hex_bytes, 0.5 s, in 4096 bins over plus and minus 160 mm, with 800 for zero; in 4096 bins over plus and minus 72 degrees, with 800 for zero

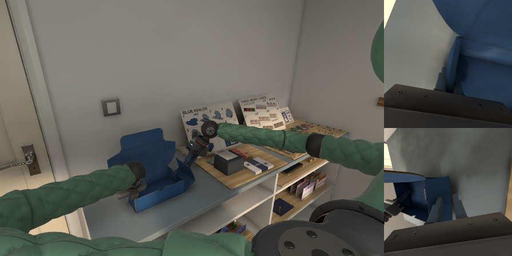R -26 524 910, -53 84 -11, 63 48 61, 25. L -276 585 736, -30 85 43, 82 0 57, 9. Base. Camera 604, 0 34 94, 100 1 0

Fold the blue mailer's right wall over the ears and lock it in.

8975638D38008A879D80C800800800800800800EF0800800800
